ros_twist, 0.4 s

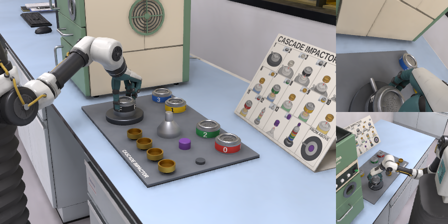R 452 -257 65, 0 0 -100, 99 14 0, 66, tips 15 6 125, 24 86 125, 6 87 125, -10 43 56, -22 41 51. Base. Camera -551 -1095 581, 77 51 -39, 56 -83 0

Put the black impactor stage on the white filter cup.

twist: {linear: {x: 0.000, y: 0.000, z: 0.000}, angular: {x: 0.00, y: 0.00, z: 0.00}}
gripper: {position: 0.085}
thumb: {thumb_x: 0.000, thumb_y: -0.032, thumb_z: 0.000}
index: {index_x: 0.000, index_y: 0.030, index_z: 0.000}
middle: {middle_x: 0.000, middle_y: 0.030, middle_z: 0.000}
ring: {ring_x: 0.000, ring_y: -0.005, ring_z: 0.009}
little: {little_x: -0.001, little_y: -0.001, little_z: 0.007}
cmd_vel: {linear: {x: 0.000, y: 0.000}, angular: {z: 0.000}}
